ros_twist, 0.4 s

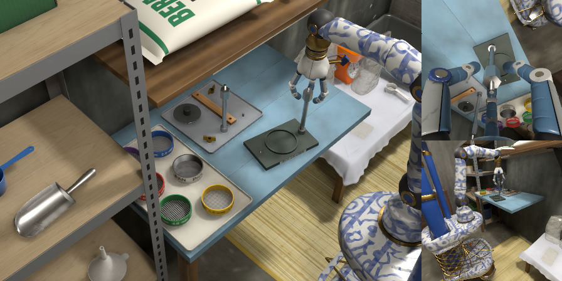R 467 -13 943, 1 0 -100, -37 93 0, 42, tips 0 -29 146, 25 14 146, -25 15 147. Base. Camera -151 1088 2091, 45 -50 -74, -74 -67 0

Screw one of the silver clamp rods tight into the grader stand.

twist: {linear: {x: 0.001, y: 0.002, z: 0.001}, angular: {x: -0.03, y: 0.00, z: 2.01}}
gripper: {position: 0.041}
thumb: {thumb_x: 0.000, thumb_y: 0.000, thumb_z: 0.000}
index: {index_x: 0.000, index_y: 0.000, index_z: 0.000}
middle: {middle_x: 0.000, middle_y: 0.000, middle_z: 0.000}
cmd_vel: {linear: {x: 0.000, y: 0.000}, angular: {z: 0.000}}
